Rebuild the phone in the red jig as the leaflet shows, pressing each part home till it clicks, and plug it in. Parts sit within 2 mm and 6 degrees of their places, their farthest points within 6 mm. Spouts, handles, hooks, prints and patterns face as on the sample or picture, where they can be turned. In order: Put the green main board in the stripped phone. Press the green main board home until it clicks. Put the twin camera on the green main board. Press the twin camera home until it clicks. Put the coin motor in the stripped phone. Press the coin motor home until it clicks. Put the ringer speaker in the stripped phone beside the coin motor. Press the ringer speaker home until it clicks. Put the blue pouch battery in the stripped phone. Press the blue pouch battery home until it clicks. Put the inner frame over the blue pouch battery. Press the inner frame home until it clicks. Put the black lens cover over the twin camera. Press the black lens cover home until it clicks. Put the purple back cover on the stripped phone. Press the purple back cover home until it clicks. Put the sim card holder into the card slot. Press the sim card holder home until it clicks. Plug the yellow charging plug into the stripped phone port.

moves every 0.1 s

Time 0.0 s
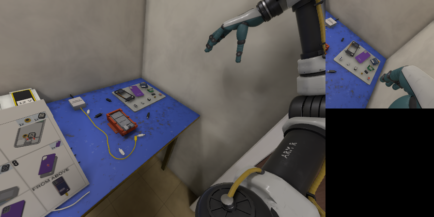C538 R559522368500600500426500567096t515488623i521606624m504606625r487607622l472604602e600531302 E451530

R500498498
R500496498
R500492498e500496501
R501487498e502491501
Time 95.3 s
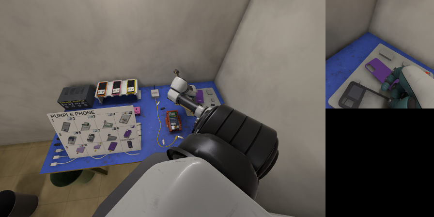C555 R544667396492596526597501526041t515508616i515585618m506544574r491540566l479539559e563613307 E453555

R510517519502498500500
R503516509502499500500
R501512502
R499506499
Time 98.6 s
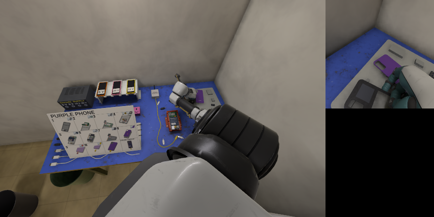C555 R547678402492596528596500528034t515513613i515580613m507544571r490540563l479539556e556616307 E453555

Rm500500497l500500498
Ri501494499m500500497r500500497l500500498
R500498499m500500497r500500497l500501498
R500493499
R499487499m500500497r500501498l500501498
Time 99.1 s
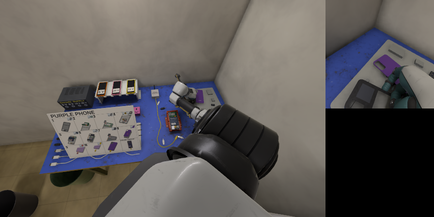C555 R547678402492596528596500528034t514513612i515580613m507544566r490540559l479540553e556615307 E453555

R498478497
R495472492500501500500
R488472479499502499500t501506500m500501498r499501499l500501499
R481478467499503499500
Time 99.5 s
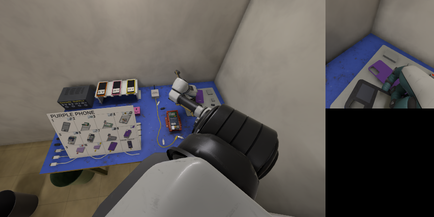C555 R546670400492596528596500527034t514513612i515580613m507544564r491541558l478541552e562613307 E453555

R476488458498504500500
R474495453498504500500r500501499
R473499452498504500500
R472499452499504499500
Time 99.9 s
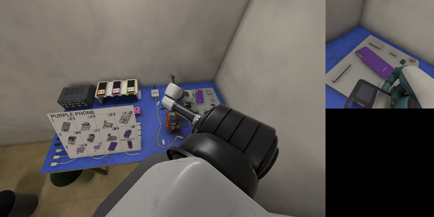C555 R537665383494596527598500522035t515513612i515580613m507545563r490542556l478542551e561618298 E453555

R472499452499504499500
R473500452498504500500
R474501454498504500500
R476503458498504500500
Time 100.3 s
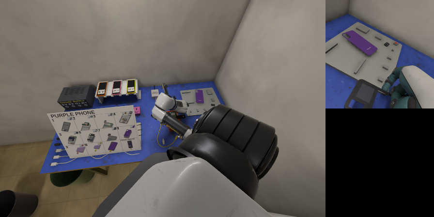C555 R526665364496597525599500516035t515513612i515580613m507545563r490542556l478542551e552627283 E453555

R480508466499503500500
R485512475499503500500
R491514486
R496512494
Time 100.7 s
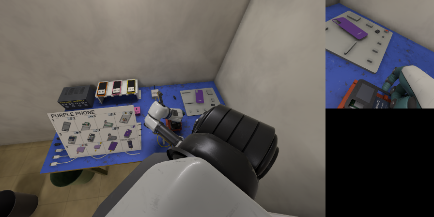C555 R520669352497597524599500512035t515513612i515580613m507545563r490542556l478542551e543630273 E453555

R499507499
hold
hold
hold
hold
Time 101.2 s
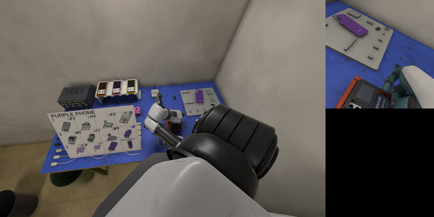C555 R519672351497597524599500512035t515513612i515580613m507545563r490542556l478542551e543630272 E453555

hold
R499499501
hold
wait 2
R498501499501500499500
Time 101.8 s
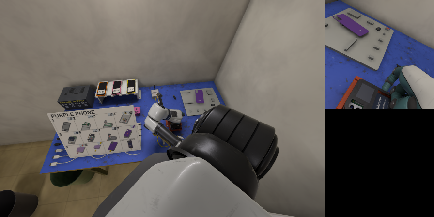C555 R519672351497597524599500512035t515513612i515580613m507545563r490542556l478542551e543630273 E453555

R498503499
R498505499501500499500
R499504500
hold
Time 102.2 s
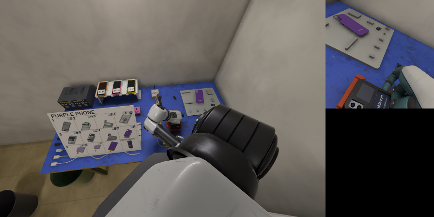C555 R519674351498597525599499512035t515513612i515580613m507545563r490542556l478542551e542631272 E453555

hold
R499501499500500499500t501505500i500495499
Rt500502500i500498500
Rt500499502i500501502
